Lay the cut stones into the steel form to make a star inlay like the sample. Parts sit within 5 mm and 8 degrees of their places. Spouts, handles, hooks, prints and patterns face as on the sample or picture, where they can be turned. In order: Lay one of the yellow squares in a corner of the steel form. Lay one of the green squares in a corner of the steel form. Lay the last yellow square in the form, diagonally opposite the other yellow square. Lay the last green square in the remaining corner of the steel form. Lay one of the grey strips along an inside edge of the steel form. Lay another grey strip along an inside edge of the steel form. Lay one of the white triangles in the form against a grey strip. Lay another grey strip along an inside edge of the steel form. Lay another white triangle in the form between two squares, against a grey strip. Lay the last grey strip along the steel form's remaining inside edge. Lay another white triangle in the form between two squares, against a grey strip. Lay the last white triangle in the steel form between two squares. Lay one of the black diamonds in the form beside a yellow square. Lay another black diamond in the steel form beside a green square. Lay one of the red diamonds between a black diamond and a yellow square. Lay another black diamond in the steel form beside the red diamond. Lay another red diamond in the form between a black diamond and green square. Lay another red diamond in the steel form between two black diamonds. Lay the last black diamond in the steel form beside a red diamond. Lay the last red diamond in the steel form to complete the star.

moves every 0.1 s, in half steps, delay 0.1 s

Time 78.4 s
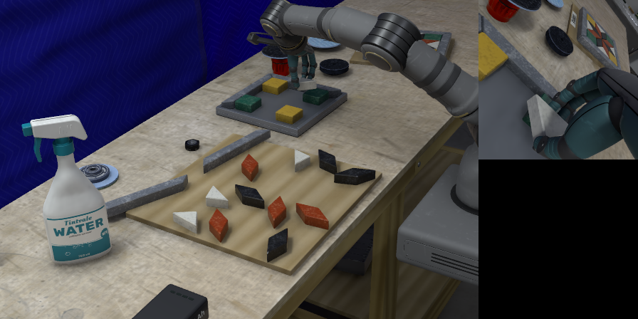C529 R530684669501600500559500581027t513520604i520559605m505559605e564634587

R481516556500498503500
R487510530
hold
hold
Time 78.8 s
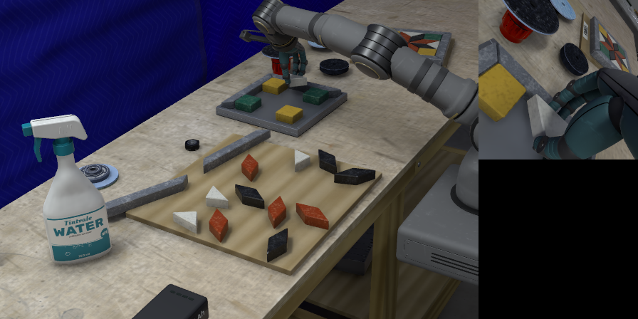C529 R526687678500600500558500581027t513520604i520559605m505559605e564640595

hold
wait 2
R503500500
hold
R501500498
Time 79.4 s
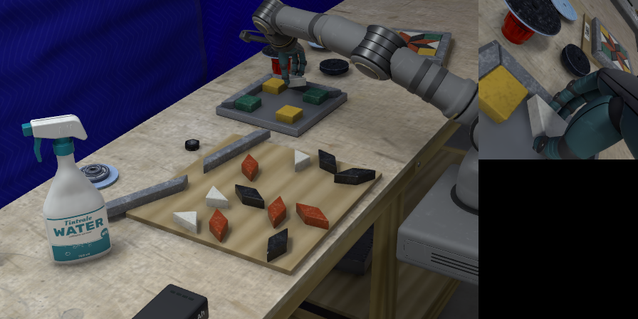C529 R527687678500600500558500581027t513520604i520559605m505559605e564639594

hold
hold
hold
R501504498
R501512498502500501500
